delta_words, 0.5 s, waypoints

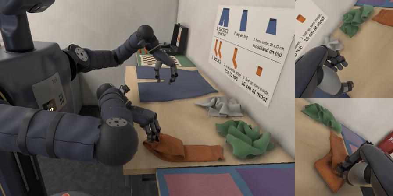R 36 437 573, 34 94 -10, 89 -35 -28, 0, tips 14 44 124, 23 50 126, 6 51 126, -13 47 121, -27 49 109. L 91 320 828, 0 100 0, -96 0 29, 35, tips 15 -22 124, 21 -72 125, 4 -72 125, -12 -72 122, -28 -74 110. Base. Camera 624, 2 45 89, 100 -4 0

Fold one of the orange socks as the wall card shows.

R left 24 down 4 near 6 tipaway 2 ccw 3 tipleft 7t504529485i496482492m499490495r500500500l500501500 L right 0 open 1t500500500i500499500m500500500r500500499l500501500
